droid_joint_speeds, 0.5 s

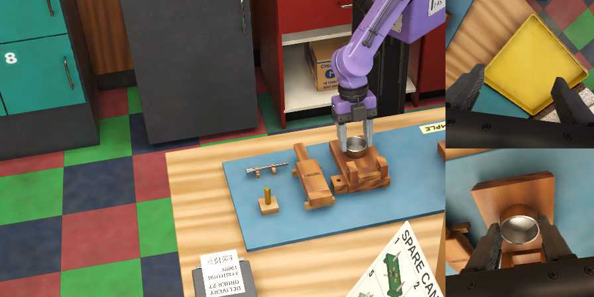R joints 145 -1 -64 132 78 -47 -70, 267 -535 949, 18 -10 -98, 50 87 0, 52. L joints 144 -12 49 64 12 -101 80, 478 -79 1150, 0 0 -100, 0 100 0, 94. Torso joints 735. Base. Camera 1167 -1580 2114, -62 45 -65, 65 76 -9

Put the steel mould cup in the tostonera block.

[0.03, 0.07, 0.04, 0.03, 0.09, 0.11, -0.16, 0.55, 0.00, 0.00, 0.00, 0.00, 0.00, 0.00, 0.00, 0.00, 0.000, 0.000, 0.000, 0.000]
